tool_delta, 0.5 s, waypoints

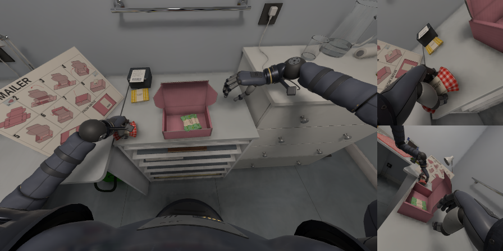R 180 412 437, -43 90 4, -90 -44 8, 35, tips 15 22 124, 21 72 126, 4 72 125, -13 72 121, -28 75 109. L -293 559 351, 0 100 4, 8 4 -100, 32, tips 16 -25 123, 20 -89 127, 4 -54 124, -12 -74 121, -28 -90 109. Base. Camera 1354, 0 82 57, 100 0 0

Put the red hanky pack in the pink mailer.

R500500500t500499500m500501500r500500500l500501501 L500500500500500500479t500488498i500508498m500510499r500501500l500500500 B500500500
